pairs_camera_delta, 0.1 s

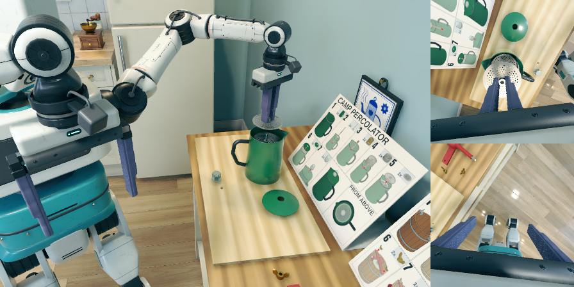R -201 100 514, -1 83 56, -78 34 -52, 128. L 168 -84 1008, -1 82 57, -78 35 -52, 15. Camera 725, 1 -83 -56

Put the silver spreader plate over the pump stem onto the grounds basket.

R: position x=+0 y=+0 z=+0 rotation rx=+0.0 ry=+0.1 rz=+0.0 | L: position x=+1 y=+13 z=-5 rotation rx=-0.5 ry=+0.0 rz=+0.0 grip=-6
